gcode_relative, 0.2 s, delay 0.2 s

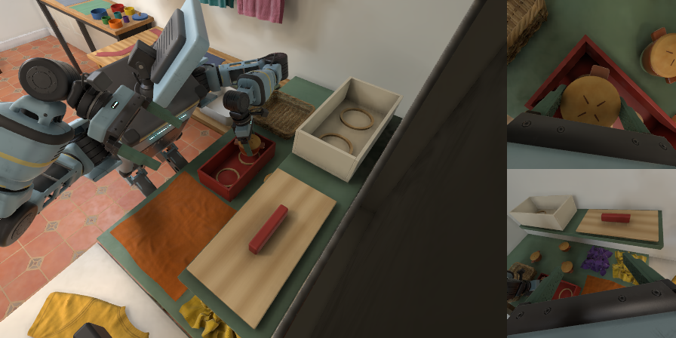R 478 -189 451, 73 38 -57, 46 -89 -1, 110. L 404 200 85, 22 12 -97, 49 -87 1, 89. Base. Camera 838 -379 817, -37 51 -78, 80 60 1

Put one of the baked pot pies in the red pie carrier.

T2 G91 G1 X0.4 Y-0.3 Z-13.8 A0.0 B0.0 C0.0 S86.5
